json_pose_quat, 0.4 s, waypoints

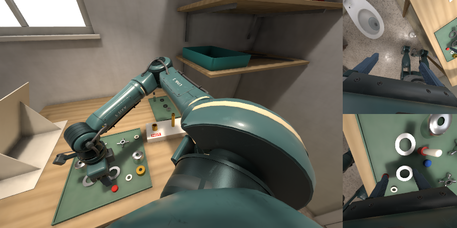R 378 -132 871, 6 0 -100, 85 -53 5, 66. L 307 281 1163, 0 0 -100, 0 -100 0, 110. Base. Head -61 38. Camera 72 -75 1305, 39 -69 -61, -87 -49 0
{"right": {"position": [0.378, -0.132, 0.871], "rotation": [0.012, 0.874, 0.485, 0.026], "gripper": 0.066}, "left": {"position": [0.307, 0.281, 1.163], "rotation": [0.000, 1.000, 0.000, 0.000], "gripper": 0.110}, "base": [0.000, 0.000, 0.000], "head": [-1.056, 0.661]}

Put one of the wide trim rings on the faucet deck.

{"right": {"position": [0.384, -0.149, 0.863], "rotation": [0.000, 0.867, 0.498, 0.000]}}
